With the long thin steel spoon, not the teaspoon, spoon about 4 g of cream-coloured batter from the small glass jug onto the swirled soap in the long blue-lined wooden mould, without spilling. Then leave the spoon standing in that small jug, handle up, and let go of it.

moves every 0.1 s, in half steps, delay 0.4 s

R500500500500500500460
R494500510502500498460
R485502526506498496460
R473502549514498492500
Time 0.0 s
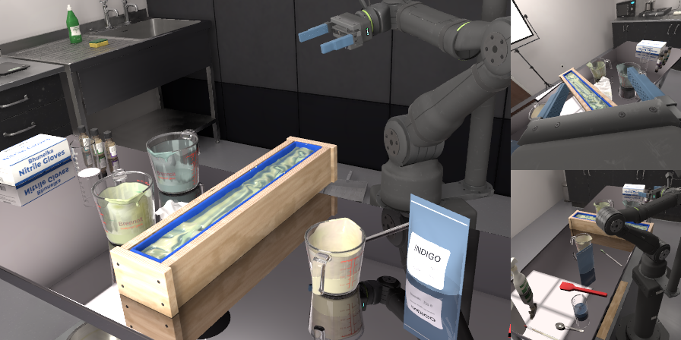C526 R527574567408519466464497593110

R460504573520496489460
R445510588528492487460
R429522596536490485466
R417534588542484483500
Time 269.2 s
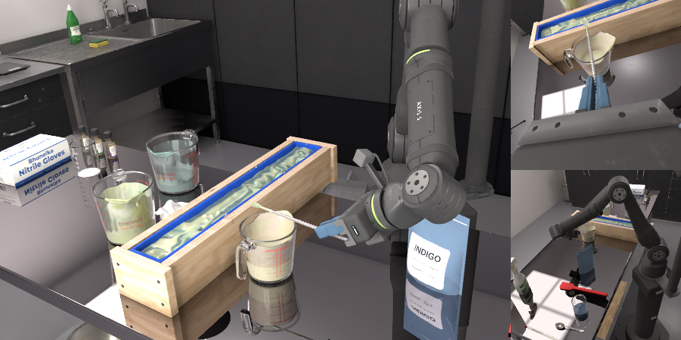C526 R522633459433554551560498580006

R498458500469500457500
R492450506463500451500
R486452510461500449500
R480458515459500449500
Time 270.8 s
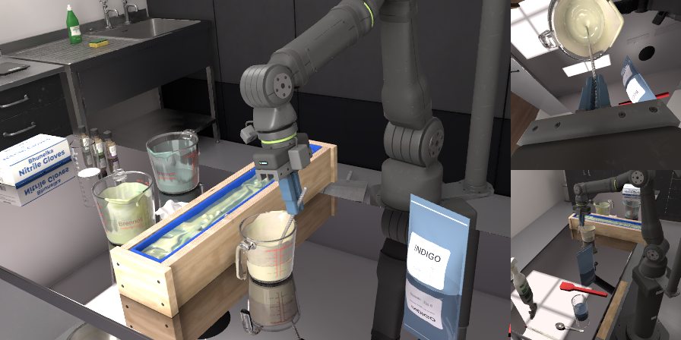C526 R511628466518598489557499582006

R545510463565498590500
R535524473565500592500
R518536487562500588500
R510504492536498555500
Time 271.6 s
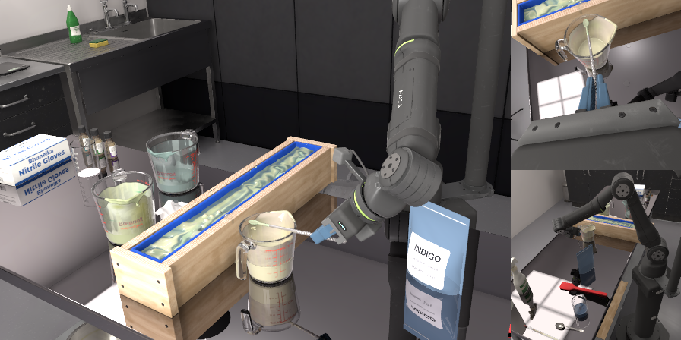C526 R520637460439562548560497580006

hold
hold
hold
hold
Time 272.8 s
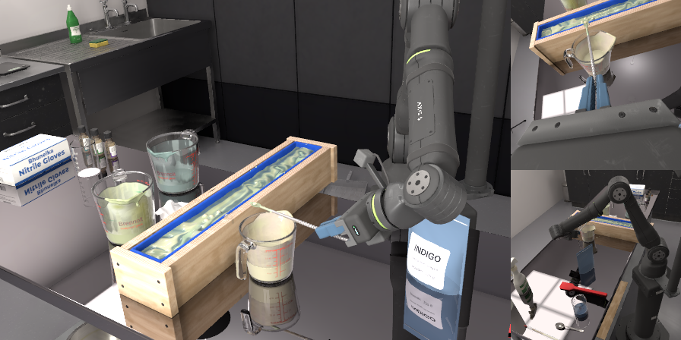C526 R522633459433554551559498580006

hold
R502492500494500490500
R502480498487500480500
R502466500477500467500
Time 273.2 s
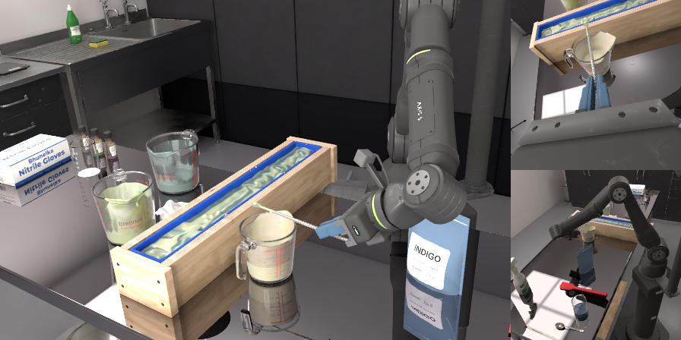C526 R522633459433554551559498580006

R498456500469500459500
R492450506463500451500
R486452510461500449500
R480460513461500449500
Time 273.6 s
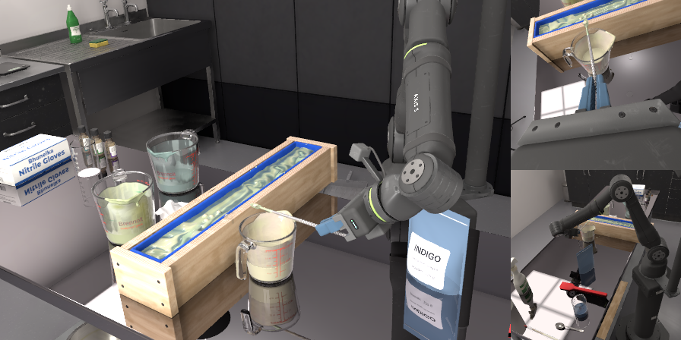C526 R522631459437561548559498581006

R473472517461500447500
R469490521461500447500
R469508523463500451500
R473532519469500459500
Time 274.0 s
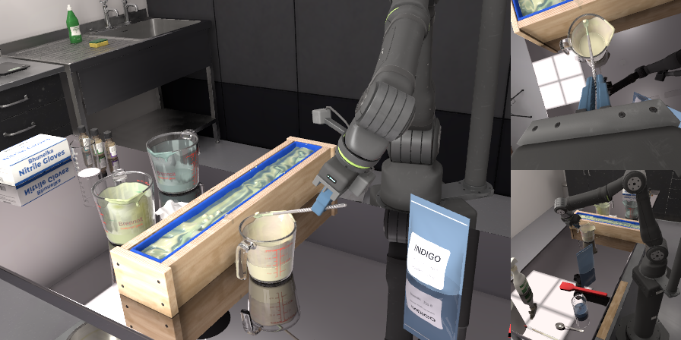C526 R521621460464589529558498581006

R477548517477502469500
R488548510487502482500
R494538506492500490500
R498520502
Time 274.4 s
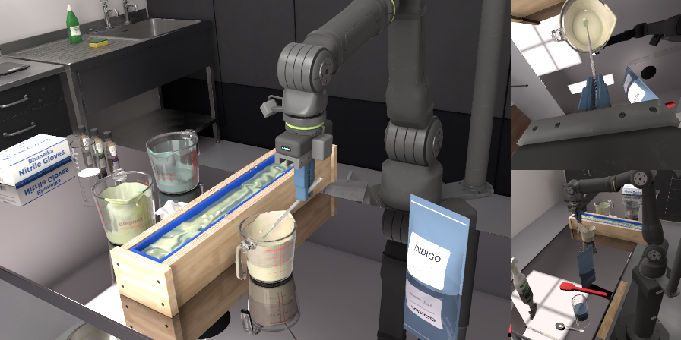C526 R515619464501600501557499582006

R500512500504500504500
R512520490527500533500
R523530479550500563500
R539520467562500584500
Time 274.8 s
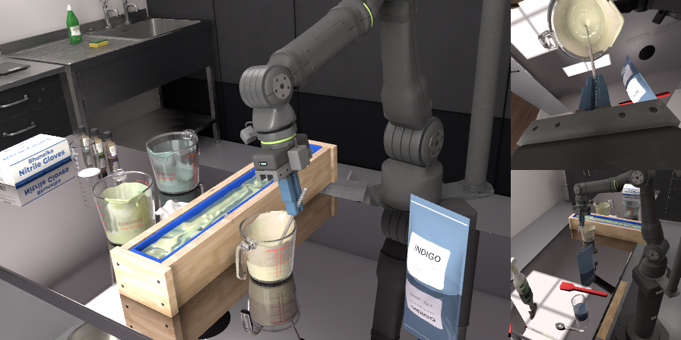C526 R511628466517598489558499582006

R545512461565498592500
R535524473567498594500
R518536487560500586500
R512504492537500553500
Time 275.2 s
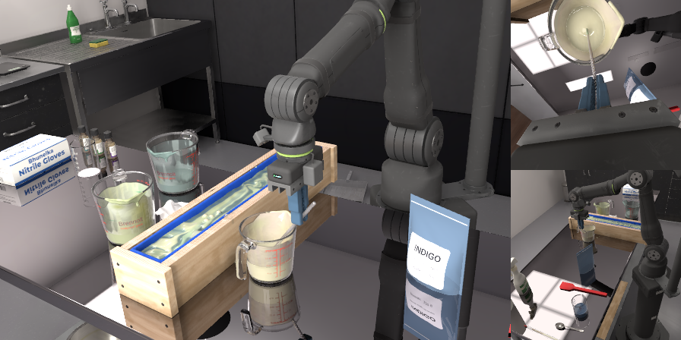C526 R514632465495600507558497581006

R512470492
R506468498500500502500
hold
R500498500
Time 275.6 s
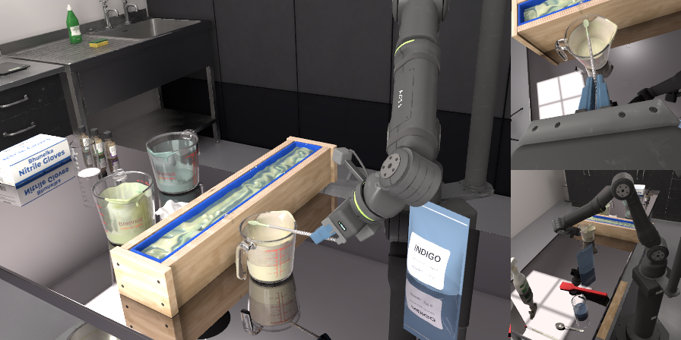C526 R520637460439563548560497580006

hold
hold
hold
hold
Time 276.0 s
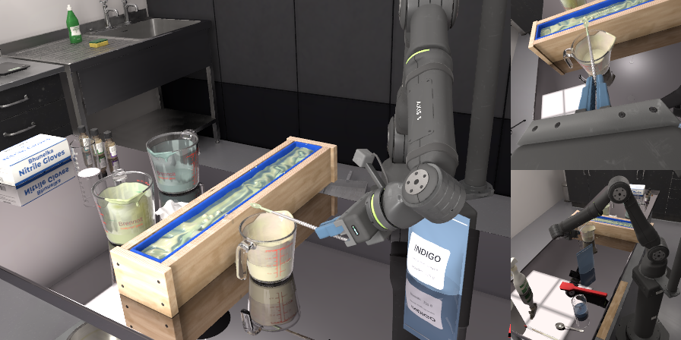C526 R522633459434555551560498580006

hold
hold
hold
hold
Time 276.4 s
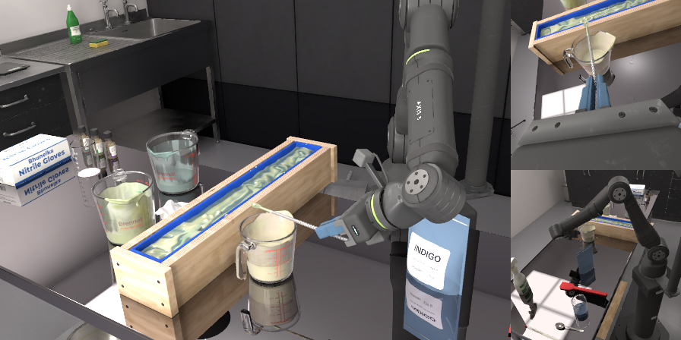C526 R522633459434555551560498580006

hold
hold
hold
R496498504
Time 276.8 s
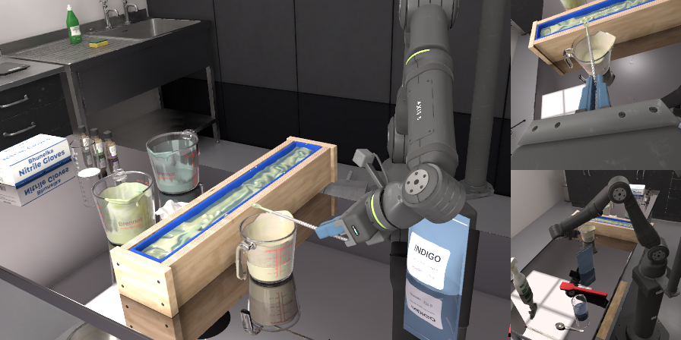C526 R522633459434555551560498580006

R490496510498500498500
R479498517
R469500525
R455500535
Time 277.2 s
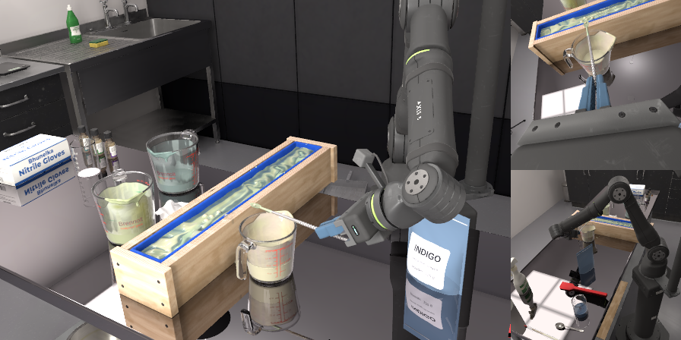C526 R522633459434555551560498580006

R447500543502500502500
R443502544
R443504546
R445508544
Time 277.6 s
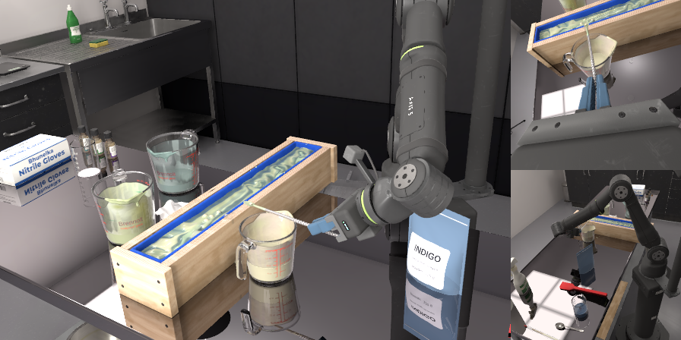C526 R518633462434556550560498580006

R453508537498498500500
R463486529486498484500
R475462521473500463500
R479446517463502451500
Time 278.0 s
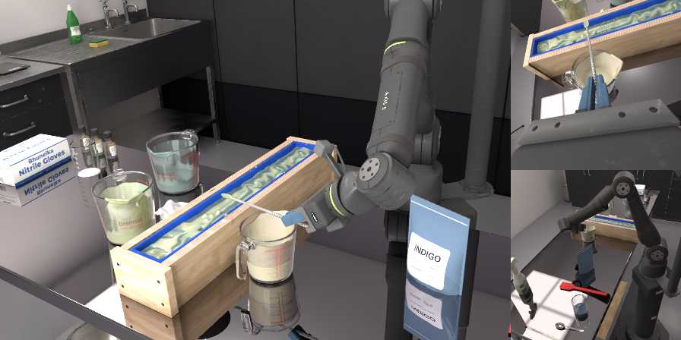C526 R505633472434555551560498580006

R480444513461500447500
R475444517460500443500
R469448521458500443500
R463452527459500447500
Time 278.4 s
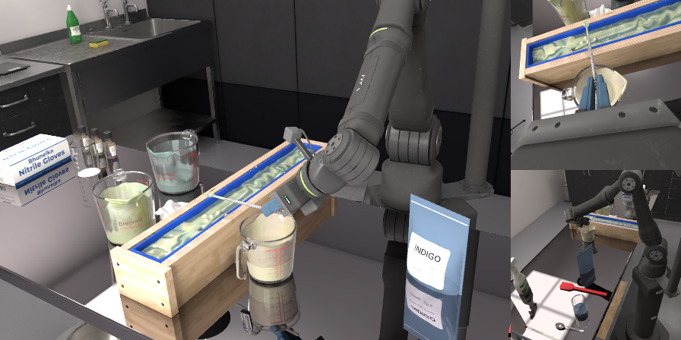C526 R497630478442568544559498581006

R461458529463500451500
R473474519477500469500
R488488508488500486500
R500498500
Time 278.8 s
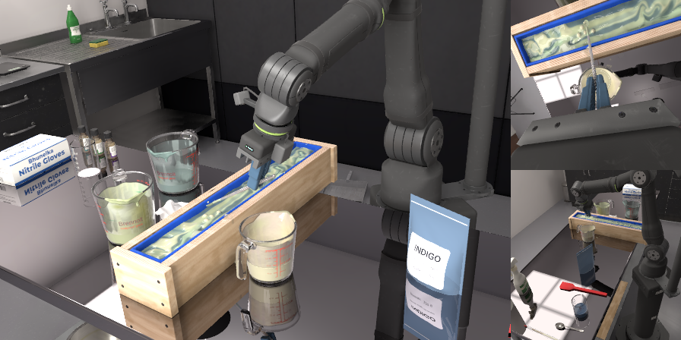C526 R492619482477595520559498581006

R500498500
R506486496502500502500
R512474490504500504500
R535472473504500504500
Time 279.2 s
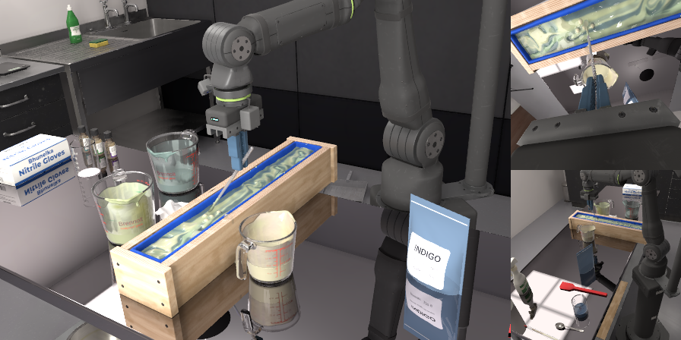C526 R486612486501600501558499582006

R559478454
R580486438502500502500
R588496428
R590506429498500498500
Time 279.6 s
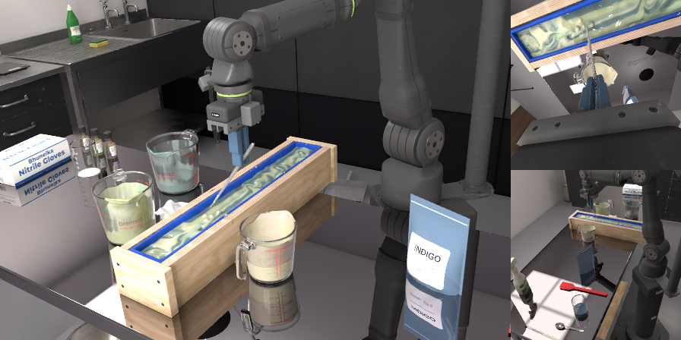C526 R488609485500600502558499581006

R578520438494500492500
R545548463488500484500
R506574492483500477500
R488580508483500477500
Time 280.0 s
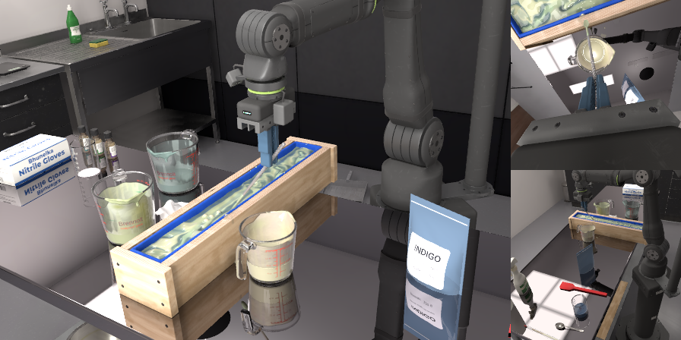C526 R503606473498600504558498581006

R488570510486500484500
R492556506492500490500
R496536504496500494500
R498518502
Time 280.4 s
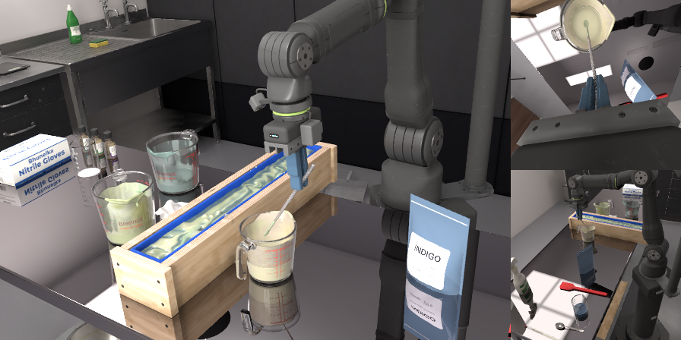C526 R513616465508600496558498582006

R500510500504500504500
R510520490525500533500
R523530481548500563500
R537520469562500582500
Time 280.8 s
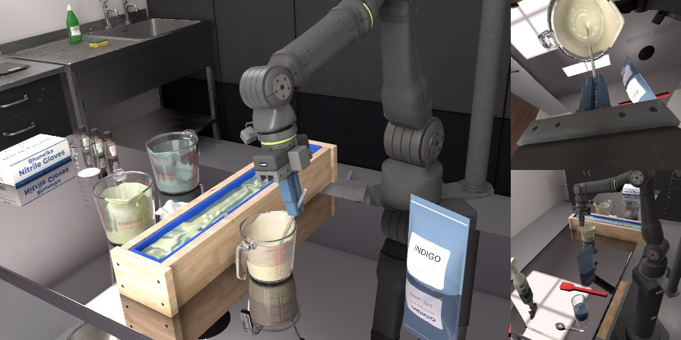C526 R512628466517598489558499582006

R545512463565498592500
R535524473565498592500
R518536487560500586500
R510506492538500555500
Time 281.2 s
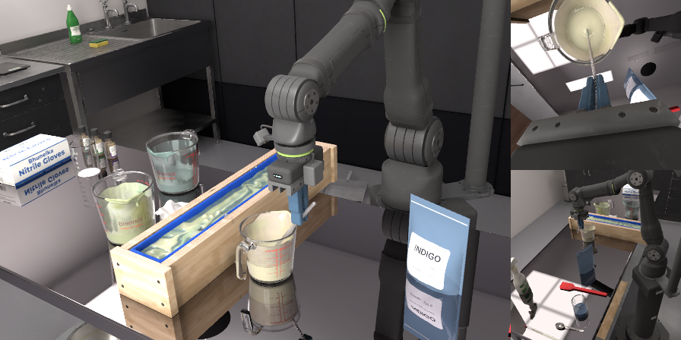C526 R514632465495600507558497581006

R512470494
R508470498
hold
R500498500
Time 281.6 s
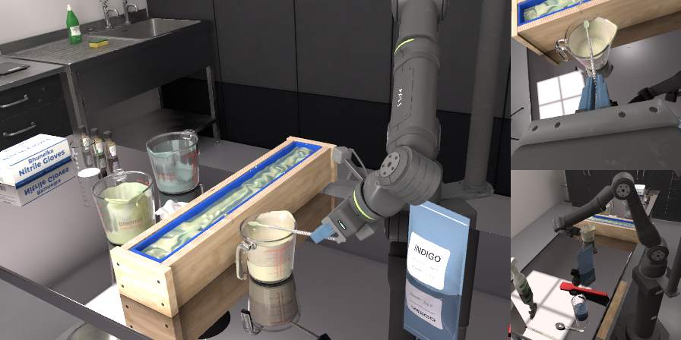C526 R520637460438563548560497580006

hold
hold
hold
hold
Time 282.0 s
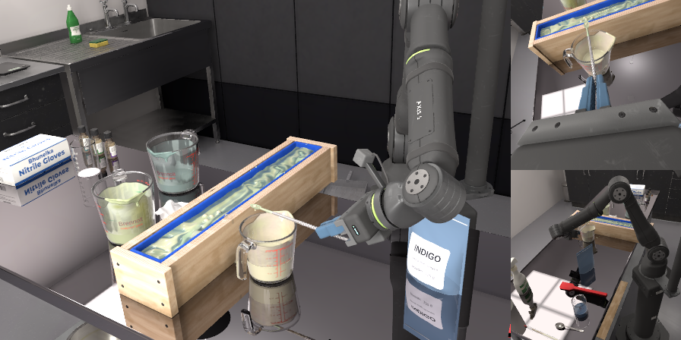C526 R522633459434555551560498580006

hold
hold
R494494502498500498500
R488490508
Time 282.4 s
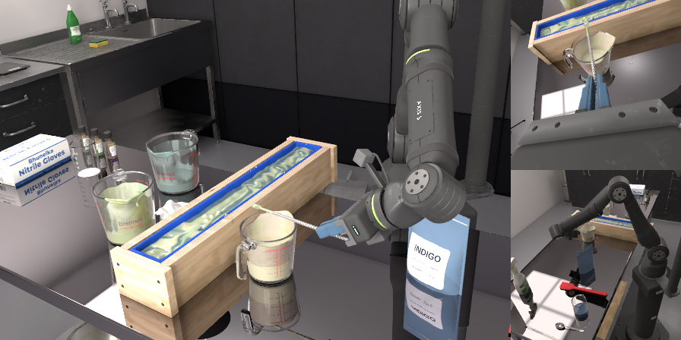C526 R522633459434555551560498580006

R479492517498500498500
R469498525
R457502533
R449502541502500502500
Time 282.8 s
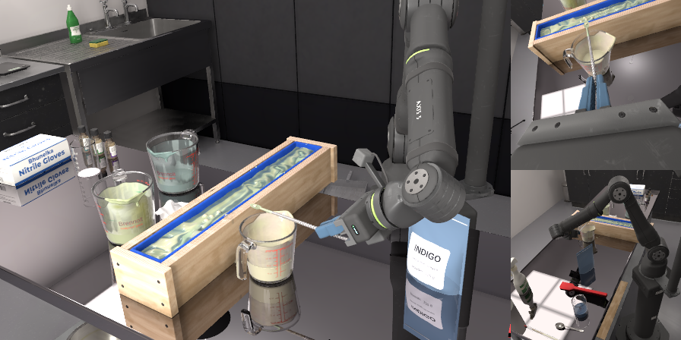C526 R522633459434555551560498580006

R443504546
R441504546502500502500
R445508544
R453508539498500500500
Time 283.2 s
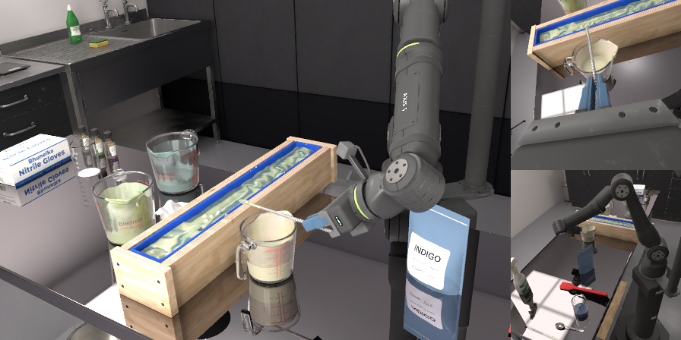C526 R515632464435557550560498580006

R463488529488498486500
R473466521475500467500
R479450517465500453500
R480444515462500445500
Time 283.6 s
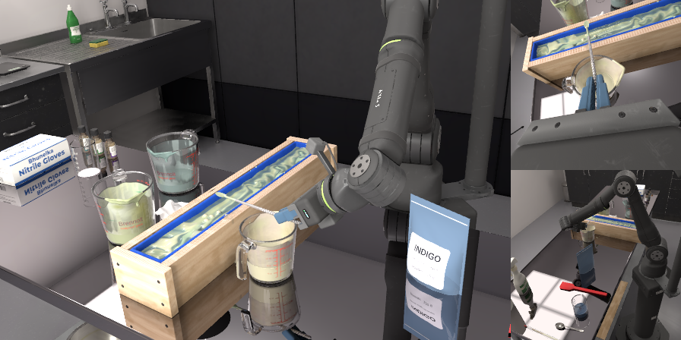C526 R503633474434555551560497580006

R475444517460500445500
R469448521458500445500
R463452527459500447500
R461458529463500451500
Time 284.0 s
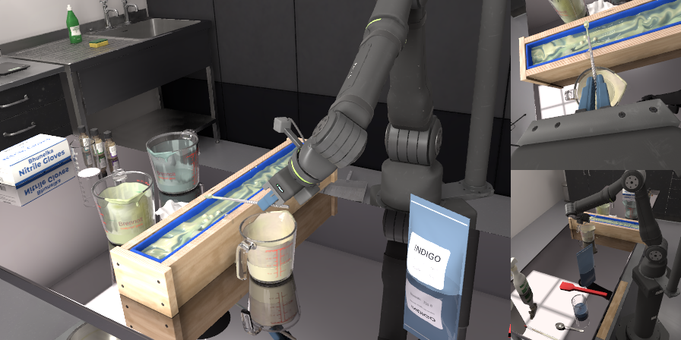C526 R496628479448575541559498581006

R473474519477500467500
R488490508490500488500
R498500500498500498500
R500498500
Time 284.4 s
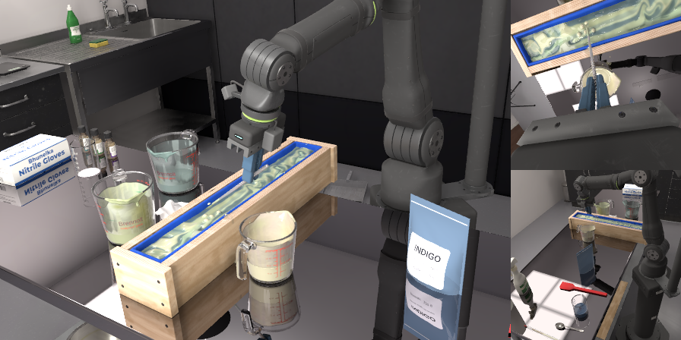C526 R490616484485598513558498581006

R506486496502500502500
R514472490504500504500
R537472471
R559478452502500502500
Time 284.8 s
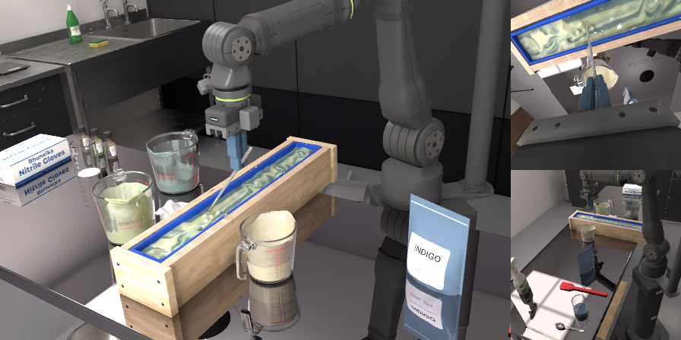C526 R486612486499600502558499582006

R580486438
R590494429
R588508430498500498500
R578520438494500492500
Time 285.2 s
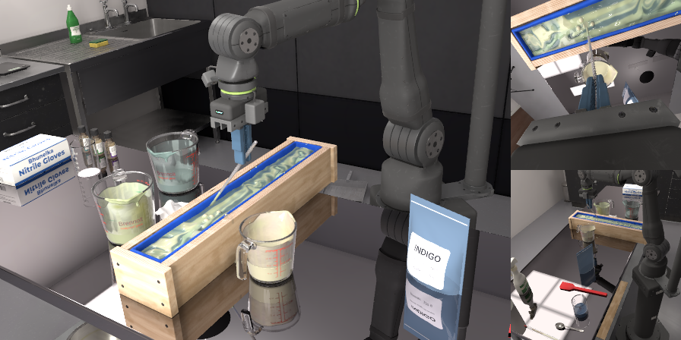C526 R492608482497600504558498582006

R543548465488500484500
R506574492483500477500
R490578506485500480500
R490570508488500484500
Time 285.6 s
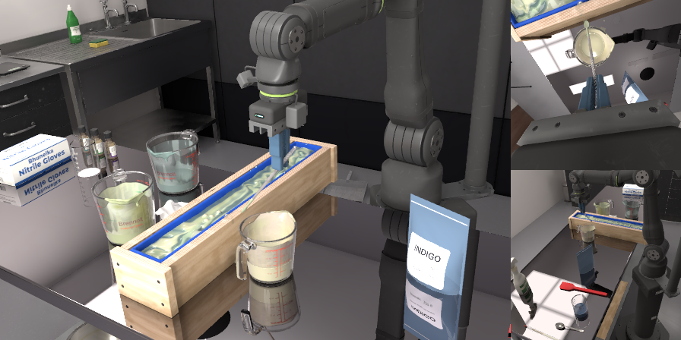C526 R508607469497600504558498582006

R492554506492500490500
R494536506494500494500
R498518502
R500510500504500504500
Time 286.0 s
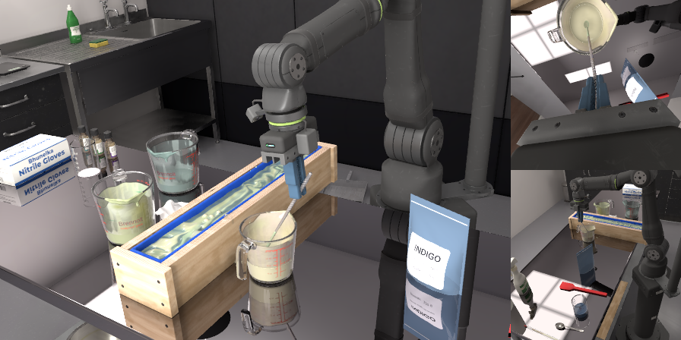C526 R513620465510599494557499582006

R510520490525500533500
R523530479548500563500
R539520465564500584500
R545510463565500590500
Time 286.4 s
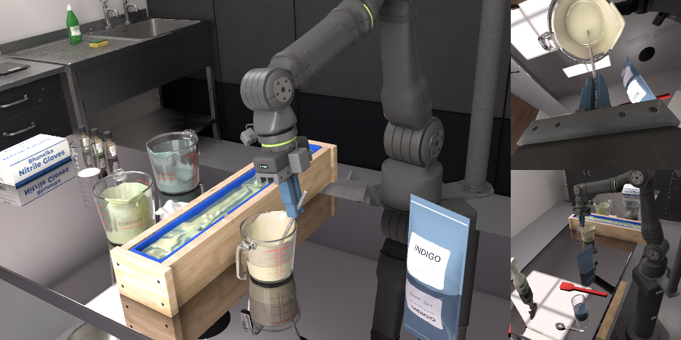C526 R511628466516598490557499582006

R535524475565498592500
R518536487560498584500
R512506490536498555500
R510468494
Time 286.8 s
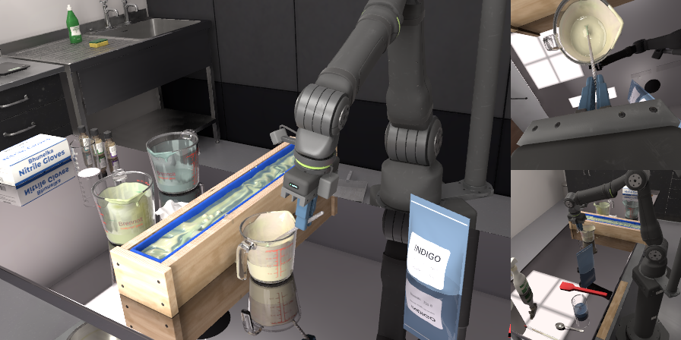C526 R516633463477595521558496581006

R508468498
R502490498
hold
hold
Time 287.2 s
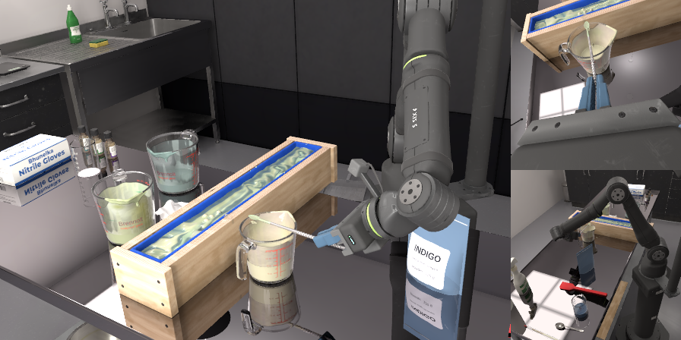C526 R521637459433554551559497581006

hold
hold
hold
hold
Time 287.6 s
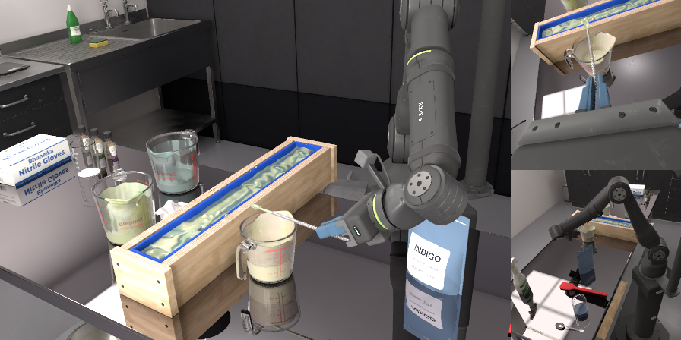C526 R522633458433554551559498581006

hold
hold
hold
hold
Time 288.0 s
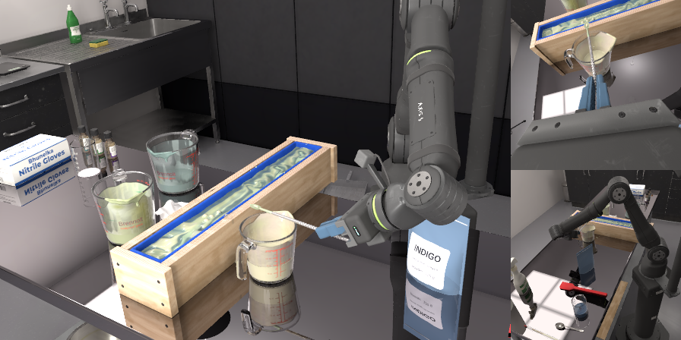C526 R522633458433554551559498581006

hold
hold
hold
hold
